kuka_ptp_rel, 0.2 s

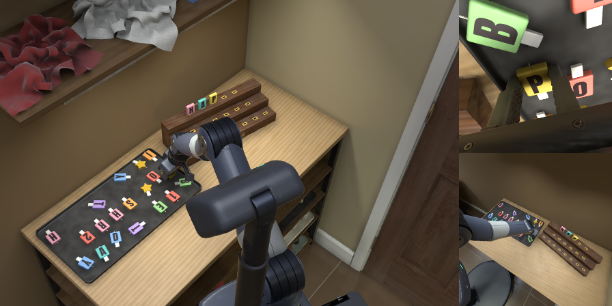R joints -3 65 66 14 31 -33, 683 58 19, 32 14 -94, -41 91 0, 32. Torso joints 536. Base. Camera -463 421 1461, 59 -31 -74, -42 -91 4

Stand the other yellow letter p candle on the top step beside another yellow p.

PTP_REL {A1 0.01, A2 0.03, A3 -0.15, A4 -0.10, A5 0.33, A6 0.09}
GRIP(28.9)
